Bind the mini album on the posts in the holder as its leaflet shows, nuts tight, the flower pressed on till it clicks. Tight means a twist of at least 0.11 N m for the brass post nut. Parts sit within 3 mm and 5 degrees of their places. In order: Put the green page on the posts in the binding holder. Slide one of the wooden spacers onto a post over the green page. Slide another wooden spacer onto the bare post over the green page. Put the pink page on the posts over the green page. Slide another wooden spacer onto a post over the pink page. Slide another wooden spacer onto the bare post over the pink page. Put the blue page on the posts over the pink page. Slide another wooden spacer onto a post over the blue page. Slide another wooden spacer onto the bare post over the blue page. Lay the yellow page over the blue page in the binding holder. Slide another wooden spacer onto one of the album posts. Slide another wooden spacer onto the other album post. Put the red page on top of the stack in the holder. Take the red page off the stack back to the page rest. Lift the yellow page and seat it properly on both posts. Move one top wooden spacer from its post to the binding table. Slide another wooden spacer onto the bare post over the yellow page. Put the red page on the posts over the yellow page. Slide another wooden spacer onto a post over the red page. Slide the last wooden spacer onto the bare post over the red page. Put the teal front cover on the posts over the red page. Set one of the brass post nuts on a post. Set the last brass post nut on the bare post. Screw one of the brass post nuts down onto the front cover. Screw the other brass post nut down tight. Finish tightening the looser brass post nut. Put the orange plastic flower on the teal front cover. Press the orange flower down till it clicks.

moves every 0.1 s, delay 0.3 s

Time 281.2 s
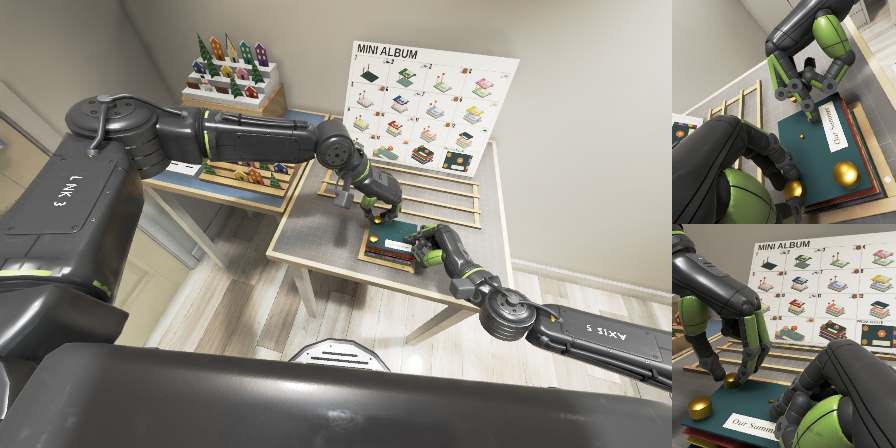C557 R539623318438565544523462590000t521544580i517548625m506544574r490540566l478539560e628580243 L522621331499600500400499500013t516467624i524439625m507440624r490459557l479459552e427558317 E505557

L500501500499554500500t499497500r500500501l501501501
L500501500499555500500t500499500i499503499m500501500l500500501
L500501499500555500500t500500499i501500499m499500500r500500499l500499500
L499500499500541500500t500502499i501498499m500498500r500500499l500500499
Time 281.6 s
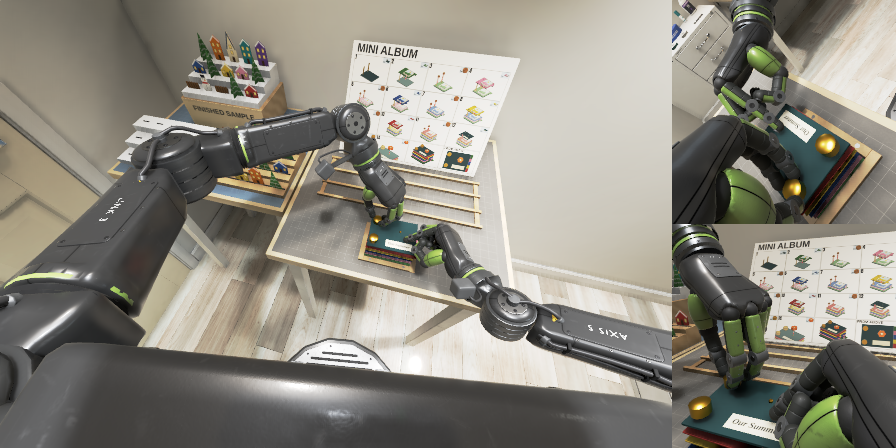C557 R539623318438565543523462590000t521544580i517548625m506544574r490540566l478539560e628580243 L523621331499600500418499557012t516466623i525439625m506440624r490458556l478458551e440570317 E505557

L499499499499519500500t500503500i500497500m500497500
Li500498500
Lt500501500
hold
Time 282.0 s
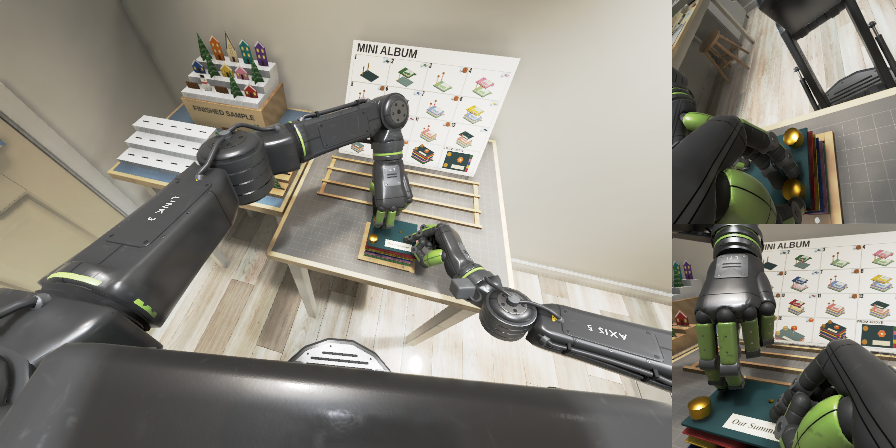C557 R539623318438565543523462590000t521544580i517548624m506544574r490540566l478539560e627580243 L523621331500600501484499599015t516468623i525437625m506439624r490458556l478458551e462568315 E505557

Ri499500500 L500499499500495500500
L499500500500474500500m500498500r500500501l500500501e474503506
L498500500500454500500t499501501i500499501r500502503
L497499500500446500500t499502501i499499501m500498501r500501506l500501504
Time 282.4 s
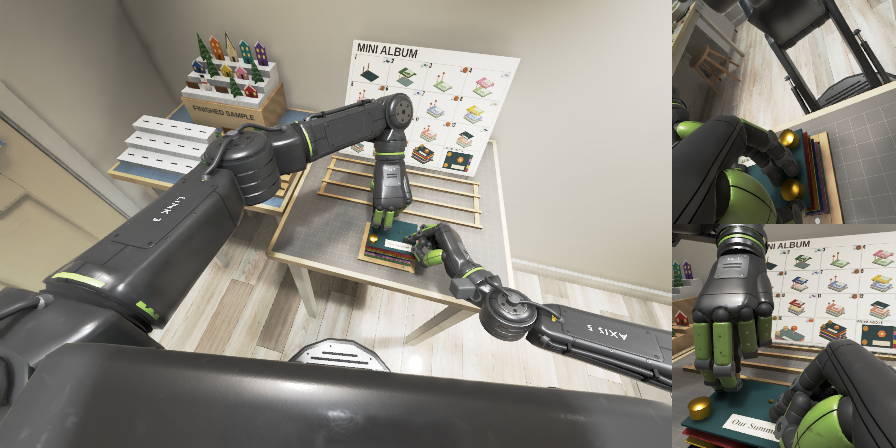C557 R539623318438565543523462590000t521544580i517547624m506544574r490540566l478539560e628580243 L522621331500600500493500600020t516470623i525435625m506436624r490458556l478458551e464567315 E505557

L498499500500446499500t499502501l501502506e443507500
L499498500500447498500m500499501r500500503
L500498499500449499500t500501500r500500502l500500503
L499498499500453499500r500500502l500500502e467490497
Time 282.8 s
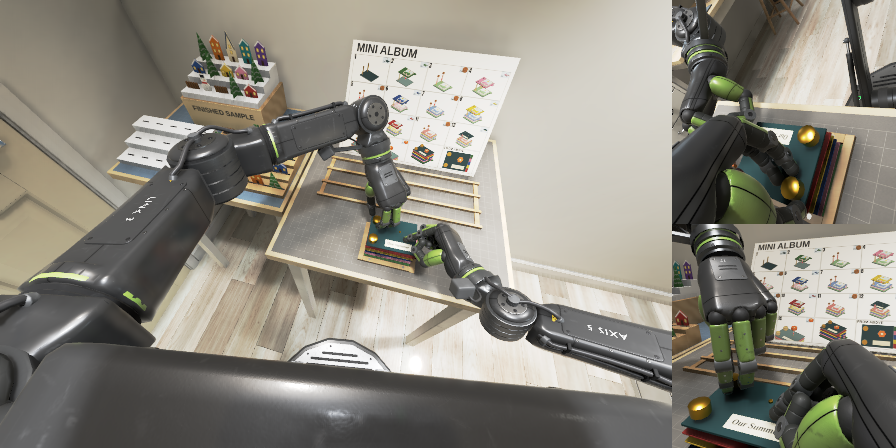C557 R539623318438565543523462590000t521544580i517548625m506544574r490540566l478539560e628580243 L522621331499600500440499580022t515471624i525434626m506434625r490460559l478459552e446570316 E505557

L499498499500458498500r500500502e476495496
L499498499500460498500r500500502e484509494
L499500498500460499500r500500502l501500501
L499499499500461500500
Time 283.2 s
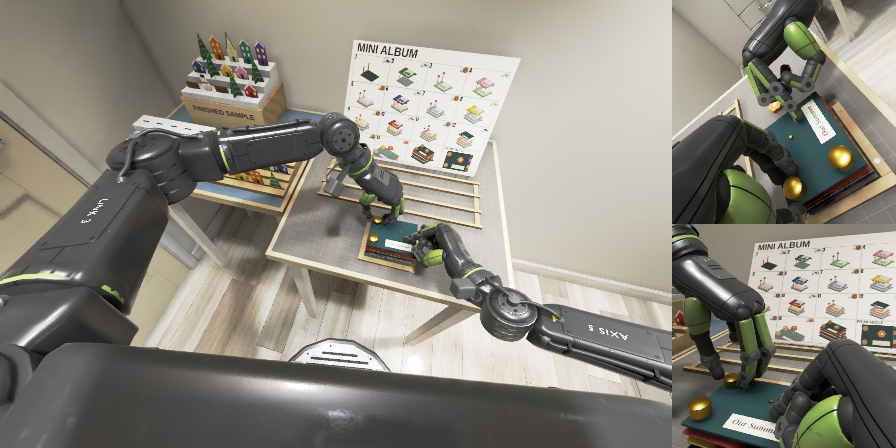C557 R539623318438565543523462590000t521544580i517548625m506544574r490540566l478539560e628580243 L522621332499600500401499516024t515473624i524434626m506434626r490459563l478460558e428568315 E505557

L499498500500459500500l500501501
Ri500500499 L499499499500454500500
L499499499500450500500
L500499499500448500500
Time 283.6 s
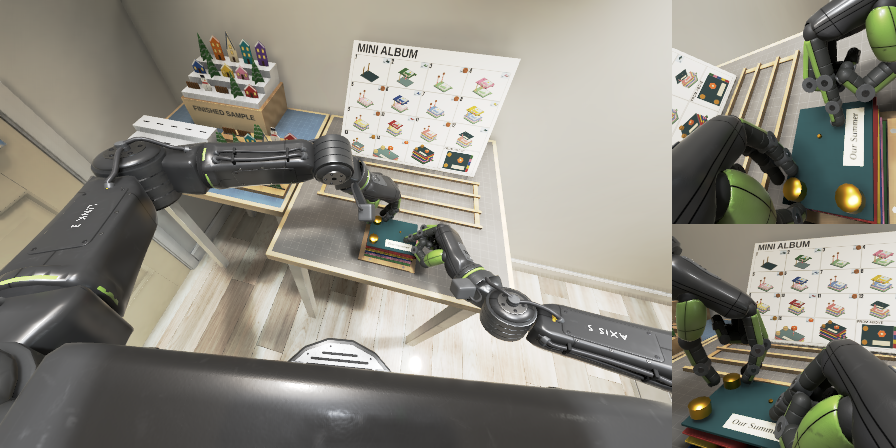C557 R539623318438565543523462590000t521544580i517548625m506544574r490540566l478539560e628580243 L522621331499600500410499457024t515473624i524434626m506434626r490459566l479460559e424572313 E505557

Ri499502500 L500500499500446500500
Ri499503500 L499500499500445501500e551507499
L499500498500445502500t500496500i500506500m500506500e553488502
Ri499504501 L499499498500445502500e551474503
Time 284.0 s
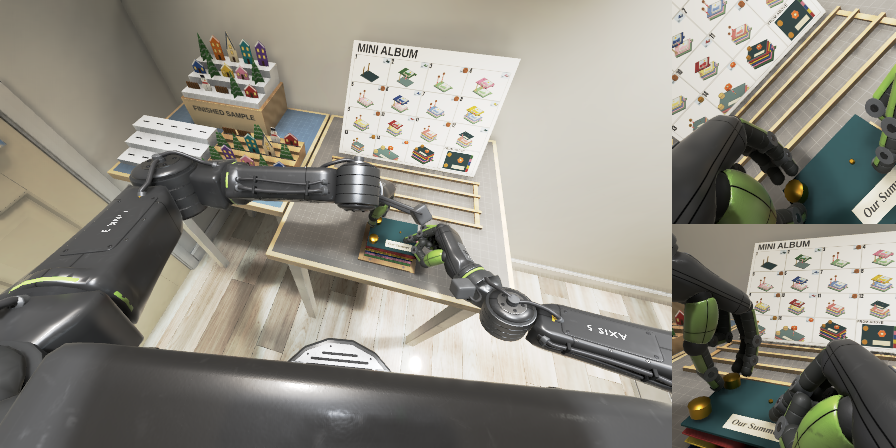C557 R539623318438565543523462590000t521544580i517547624m506544574r490540566l478539560e628580243 L522621331501600499462500408024t515473624i524434626m506434626r490459566l478461560e435578314 E505557

L499498498500459501500t500496500e538460505
Ri499505501 L499498499500500501500t500497499i500501499m500500499l501500499e504459509
Ri498506501 L498498501500537501500t501494498i499503498m500502498r500500498l501499498e473471510
L497499501499552500500t501490497i499504498m500504497r500500497l501500497
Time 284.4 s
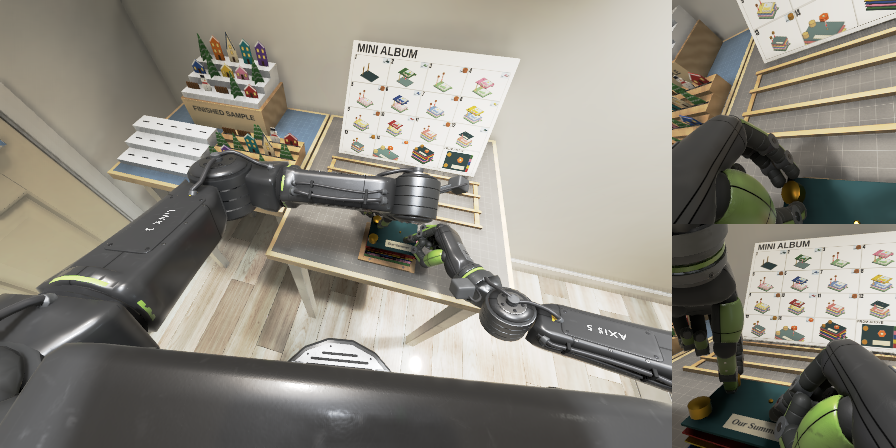C557 R539623318438565543523462590000t521544580i517547624m506544574r490540566l478539560e628580243 L522621331501600500533499406020t515472624i524437626m506437626r490459566l478461560e456575314 E505557

Ri498506501 L498499501500555500500l501500497
Ri498506501 L498499501500555500500t499490497i500504499m500503499r500500497
Ri498507501 L498498501500554500500m500502500r500500497l500500497
L498498501501552500500i499504499
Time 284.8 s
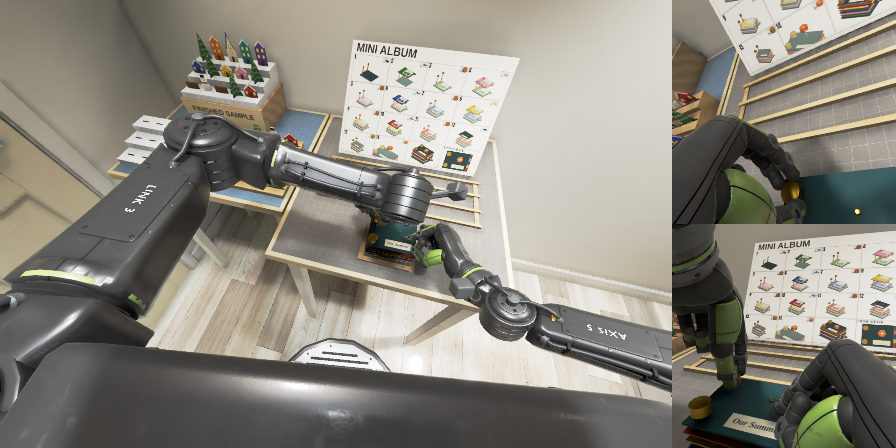C557 R539623318438565543523462590000t521544580i517548625m506544574r490540566l478539560e627580243 L522621331500600500510500400015t516469624i523440625m506440624r490459564l479461558e448562318 E505557

L498499502501549500500i499505499m500503499r500500497l500500498e473487496
L499499502500542500500l500499498
Ri498507501 L499499502500535499500t498492498i499506498r500499497
L499500502500532499500
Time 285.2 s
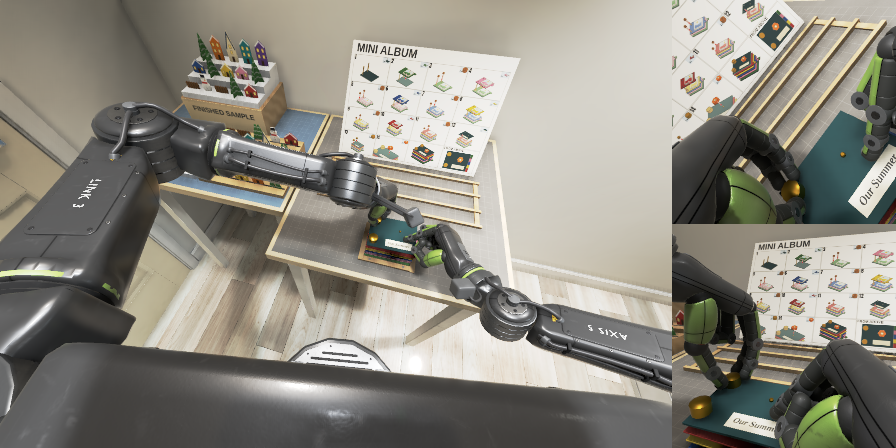C557 R539623318438565543523462590000t521544580i517549625m506544574r490540566l478539560e628580243 L522621331499600500435499424014t517468623i524440625m506440625r490460561l479461554e430558317 E505557

L499500503500531499500l500499499
L499499503500531500500r499499499l500499499e501512500
L499500503500531500500
L499500503500532499500
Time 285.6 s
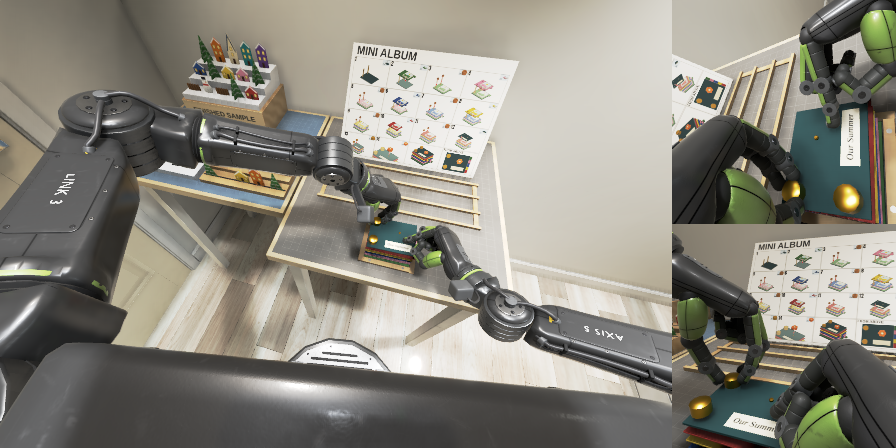C557 R539624318438565543523462590000t521544580i517550625m506544574r490540566l478539560e627581243 L522623331499600500406499466013t516468623i524440625m506440624r491459558l479460553e426554316 E505557

L499500502500538499500m500503499r500499499l500499499
L499501502500544500500
L500500501500549500500
L500500501500553500500e552504500
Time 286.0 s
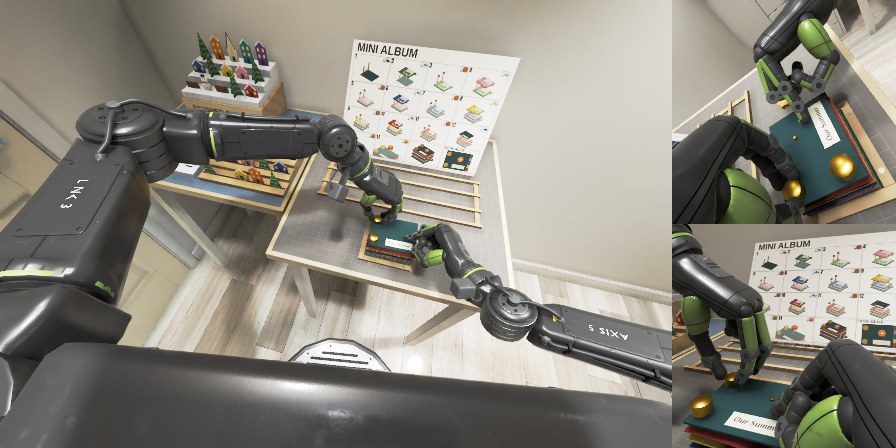C557 R539623318438565543523462590000t521544580i517551625m506544574r490540566l478539560e628580243 L522621331499600500402499519013t516467623i524439625m506440624r490458557l478459552e429560317 E505557

L500501500499555500500
L500500500499555500500
L500500499499541500500i498508498m500504499
L499500499500518500500
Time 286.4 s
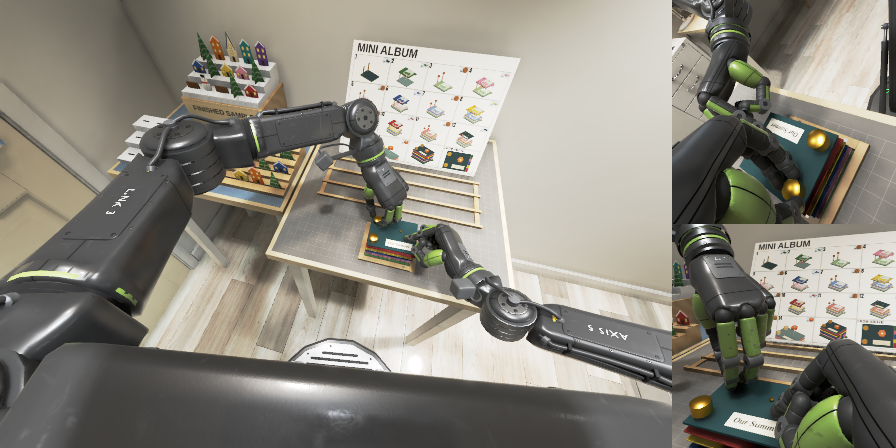C557 R539623318438565543523462590000t521544580i517550625m506544574r490540566l478539560e628580243 L523621331500600501431499572013t516467623i524439625m506440624r490457556l478458551e446565318 E505557

L499500500500505500500
hold
hold
hold
